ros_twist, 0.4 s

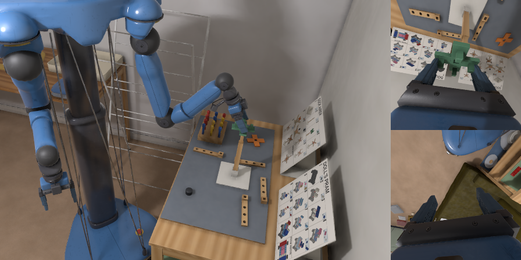R 225 -236 941, 14 -2 -99, 14 99 0, 94. L 363 544 1137, 33 37 -87, -75 67 -1, 79. Base. Camera 1166 -314 2004, -63 46 -63, 55 83 7

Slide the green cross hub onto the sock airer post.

right_twist: {linear: {x: 0.000, y: 0.000, z: 0.000}, angular: {x: 0.00, y: 0.00, z: 0.00}}
right_gripper: {position: 0.094}
left_twist: {linear: {x: -0.025, y: 0.033, z: -0.056}, angular: {x: 0.01, y: 0.00, z: -0.16}}
left_gripper: {position: 0.069}
cmd_vel: {linear: {x: 0.000, y: 0.000}, angular: {z: 0.000}}
